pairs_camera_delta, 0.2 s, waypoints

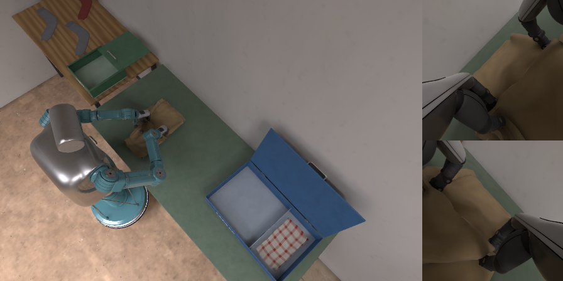R -336 -40 1980, -3 38 92, 60 -73 32, 15, tips 16 27 125, 21 53 126, 4 60 125. L -459 -146 2023, -2 40 92, -76 59 -28, 9, tips 15 -26 125, 21 -50 125, 4 -51 126. Base. Camera 1827, 4 -41 -91

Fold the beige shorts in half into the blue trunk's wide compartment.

R: position x=-1 y=+3 z=+4 rotation rx=-0.4 ry=-0.2 rz=+0.1 grip=-15 thumb thumb_x=+2 thumb_y=+31 thumb_z=-11 index index_x=-2 index_y=-18 index_z=-9 middle middle_x=+0 middle_y=-8 middle_z=-4 | L: position x=-1 y=+2 z=+3 rotation rx=-0.1 ry=-0.2 rz=+0.1 grip=-9 thumb thumb_x=+2 thumb_y=-24 thumb_z=-7 index index_x=-1 index_y=+13 index_z=-6 middle middle_x=+1 middle_y=+5 middle_z=-4 | base forward=+0 left=+0 turn_left=+0.0
